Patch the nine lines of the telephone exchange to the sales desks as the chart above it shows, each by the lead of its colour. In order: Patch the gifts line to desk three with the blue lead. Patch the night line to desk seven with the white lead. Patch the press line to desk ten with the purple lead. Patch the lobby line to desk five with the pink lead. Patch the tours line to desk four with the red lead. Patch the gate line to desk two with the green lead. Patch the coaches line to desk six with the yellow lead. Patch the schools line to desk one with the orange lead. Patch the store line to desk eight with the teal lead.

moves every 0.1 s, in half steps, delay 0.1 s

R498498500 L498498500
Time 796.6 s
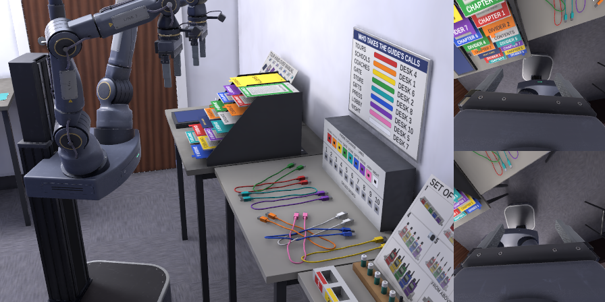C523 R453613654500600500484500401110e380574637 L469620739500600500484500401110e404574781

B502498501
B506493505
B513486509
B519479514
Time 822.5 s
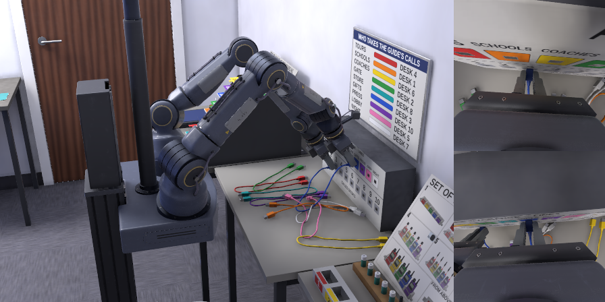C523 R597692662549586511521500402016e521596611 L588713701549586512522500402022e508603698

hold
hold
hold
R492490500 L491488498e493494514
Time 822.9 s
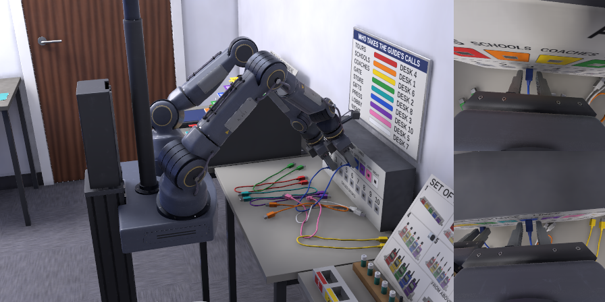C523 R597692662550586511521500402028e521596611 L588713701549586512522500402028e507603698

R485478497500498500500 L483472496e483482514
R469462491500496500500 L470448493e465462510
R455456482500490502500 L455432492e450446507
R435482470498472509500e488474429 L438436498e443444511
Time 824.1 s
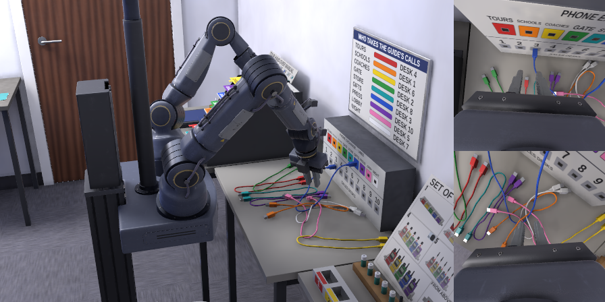C523 R558702640518595526584499445020e518592577 L569696701549587511522500402028e489586702

R437540459491460506500
R454528472493470504500
R472516484495482503500
R486508491
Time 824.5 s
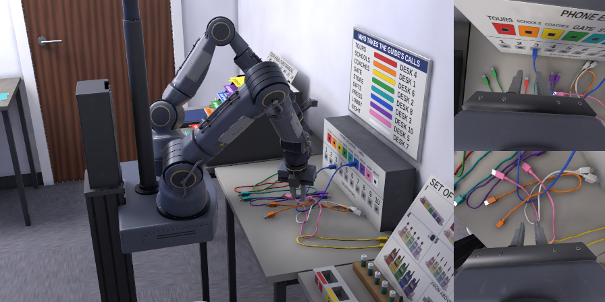C523 R548709634509597524594500466020e519594573 L570696701549587511522500402028e489586702

hold
hold
R498498500
R498498500500498500500
R498504500500492500500
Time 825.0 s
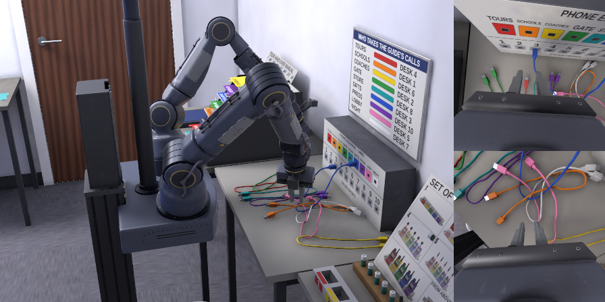C523 R547709633508597523594500467020e519594572 L570696701549587511522500402028e489586702

R499514502500486500496
R499538506500476500500
R500560510500470500500
R501570514500480500500
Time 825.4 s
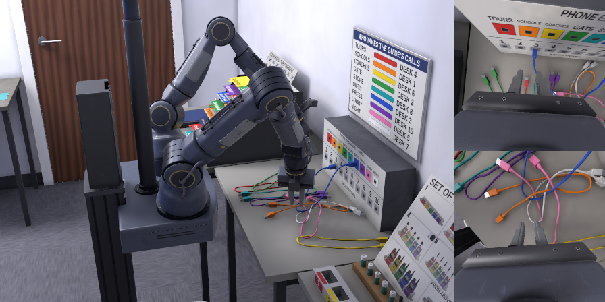C523 R548715634505597524598500480016e526601573 L569696701549587511522500402028e489586702

R500564516500492498500
R499550515 L496498501
R500532508
R500514502
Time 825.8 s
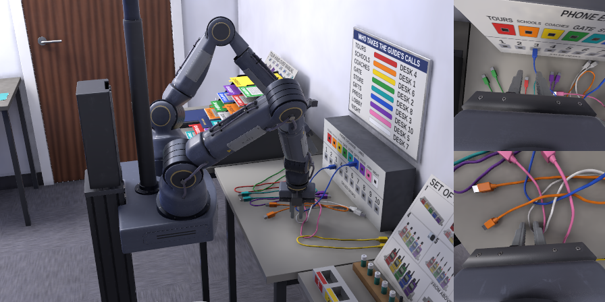C523 R548728637503597524599500486016e532607580 L569696701549587511522500402028e489586702

hold
hold
R498500500500500500484
hold
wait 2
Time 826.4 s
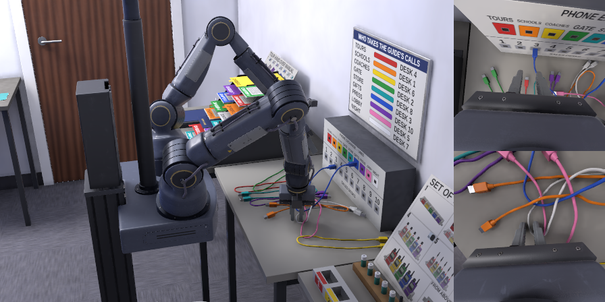C523 R548729637504597524599500486016e532608580 L569696701549587511522500402028e489586702

hold
hold
hold
hold
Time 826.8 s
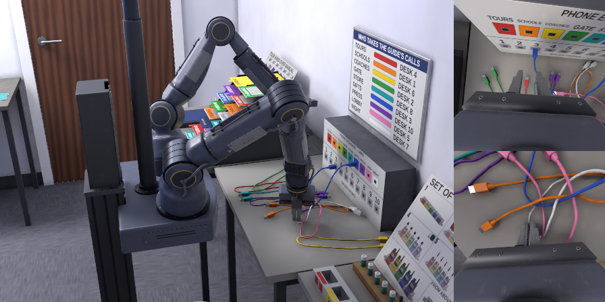C523 R548729637503597524599500486003e532608580 L569696701549587511522500402028e489586702

R495490497
R490478494498502500500
R476468483494504501500e479474489
R461468472490506502500e470462497
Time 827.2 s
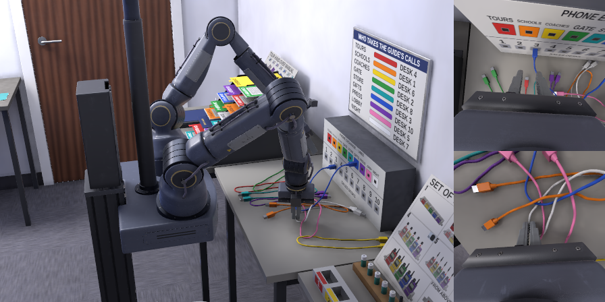C523 R546725636503597523599500485003e530604579 L569696701548587511522500402028e489586702

R446478461484510502500e469458516
R439492457481514505500e474464529
R438500455479514505500e479470534
R438500453479512505500
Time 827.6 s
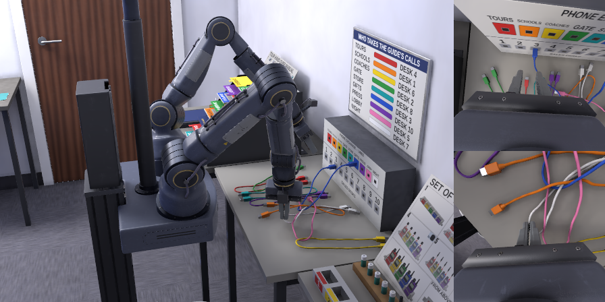C523 R534722627502599510597500476003e523596584 L569696701548587511522500402028e489586702

R436500453479514505500
R434500454479514507500
R434500454479514507500
R441498456481512506500
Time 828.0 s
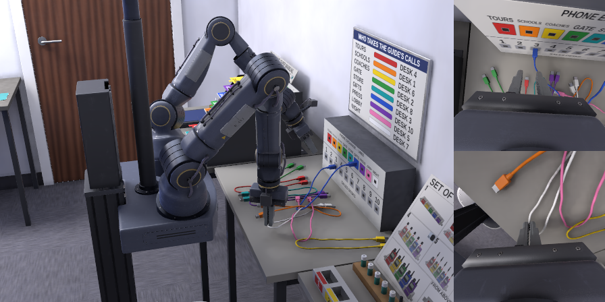C523 R521722617498600495594500467003e519592590 L569696701549587511522500402028e489586702

R453498468485510506500
R466500479491506504500
R483500490495504503500
R493500496
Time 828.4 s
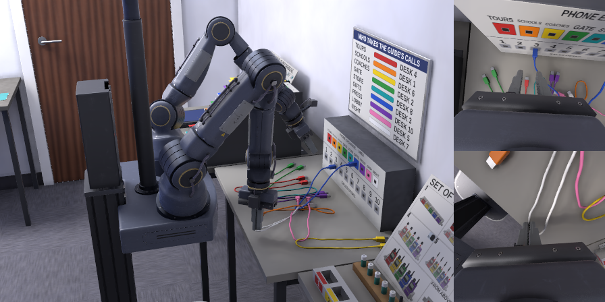C523 R514722612495599487592500462003e518591593 L569696701549587511522500402028e489586702

R498498499500500500500
hold
hold
R498500500
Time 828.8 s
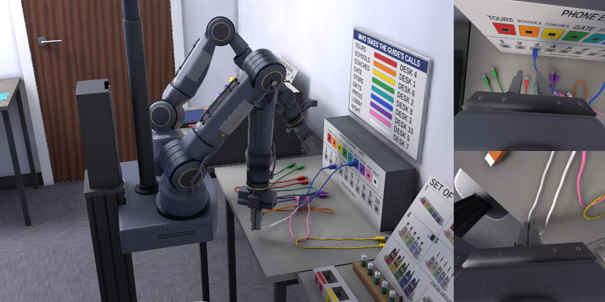C523 R514722612495599487592500462003e518591593 L569696701549587511522500402028e489586702

R498500499
R499498494
R498498490
R495498489
R495496489
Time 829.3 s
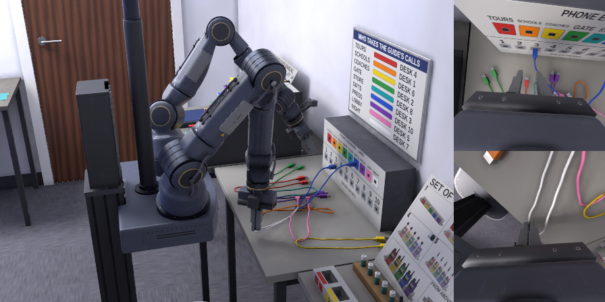C523 R513722611495599487592500462003e518590592 L569696701549587511522500402028e489586702

R497496488
R497496486
R497498486
R495498489
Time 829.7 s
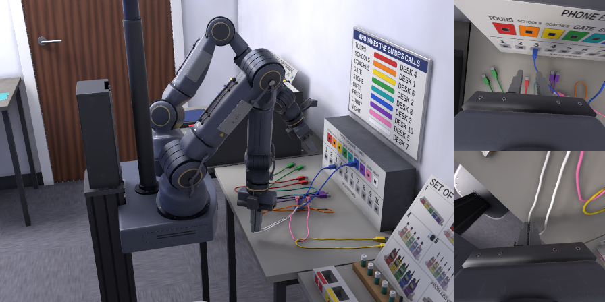C523 R513721608495599487592500462003e517589590 L569696701549587511522500402028e489586702

R495496489
R497496488
R497498488
R497498488
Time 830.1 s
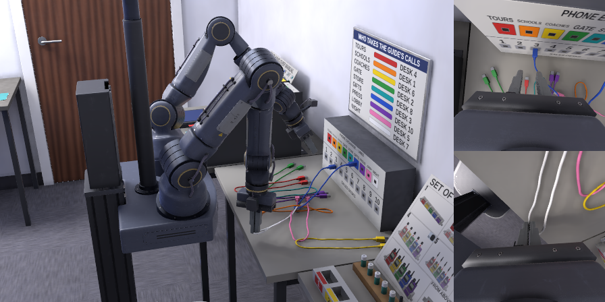C523 R513721606495599487592500462003e516589588 L569696701549587511522500402028e489586702

R497496488
R495496489
R495496489
R497498488
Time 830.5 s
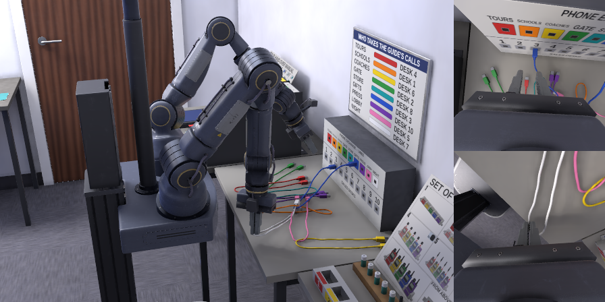C523 R512721604495599487592500462003e515588586 L569696701549587511522500402028e489586702

R497498488
R497496488
R497496488
R495498489
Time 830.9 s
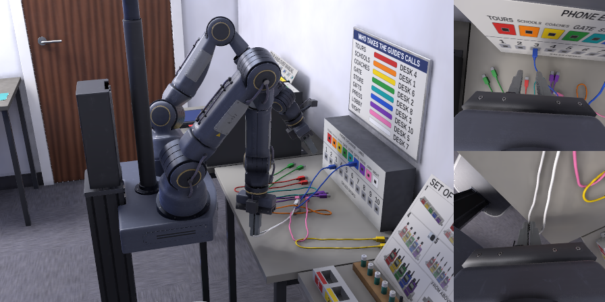C523 R512720601495599487592500462003e514587584 L569696701549587511522500402028e489586702

R495498489
R497496488
R497496488
R495496487
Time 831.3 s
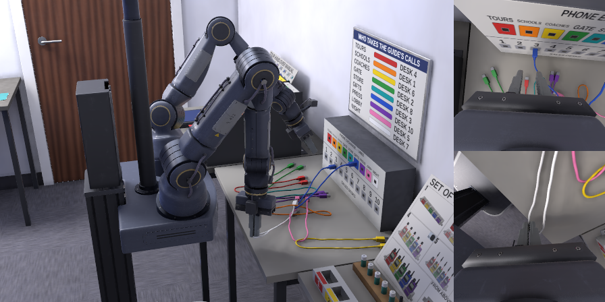C523 R512720599495599487592500462003e513587583 L569696701549587511522500402028e489586702

R495498487
R497498488
R497496488
R497496488
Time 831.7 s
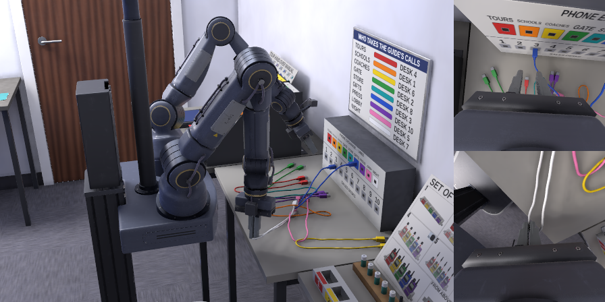C523 R511719596495599487592500462003e512586581 L569696701549587511522500402028e489586702

R495498489
R496498493
hold
hold
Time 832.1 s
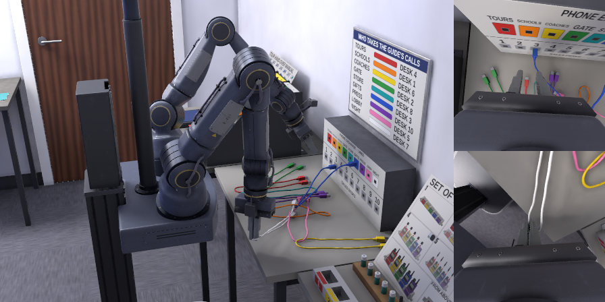C523 R511719595495599487592500462003e511586580 L569696701549587511522500402028e489586702

hold
hold
hold
hold
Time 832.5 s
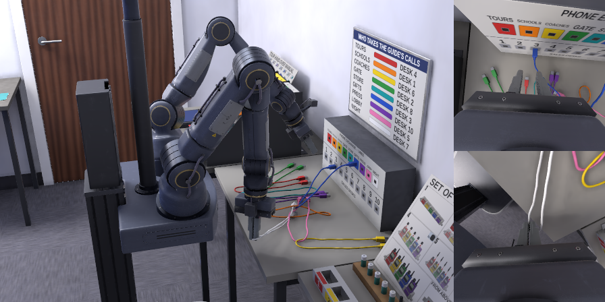C523 R511719595495599487592500462003e511586580 L569696701549587511522500402028e489586702

hold
hold
hold
hold
